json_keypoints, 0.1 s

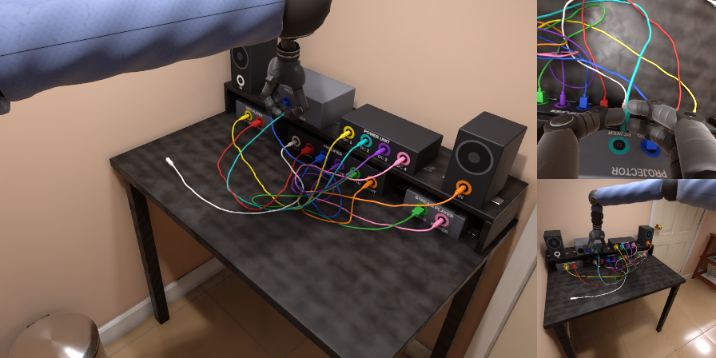R 713 -837 154, 7 1 -100, 73 68 6, 1, tips 0 -13 158, 15 10 159, -15 11 160. Base. Camera -411 -650 775, 80 -10 -60, -12 -99 1
{"arm": {"points": [703.9, -838.3, 273.7, 705.2, -843.9, 153.4, 720.5, -829.7, 154.7], "thumb": [0.0, -13.2, 158.0], "index": [15.2, 9.6, 158.6], "middle": [-15.2, 10.8, 159.8]}, "base": [0.0, 0.0, 0.000]}

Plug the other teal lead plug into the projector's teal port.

{"arm": {"points": [704.0, -837.9, 270.7, 705.9, -843.7, 150.4, 720.5, -830.1, 151.7], "thumb": [0.0, 8.5, 142.5], "index": [15.2, -7.4, 148.2], "middle": [-15.2, -8.7, 147.7]}}
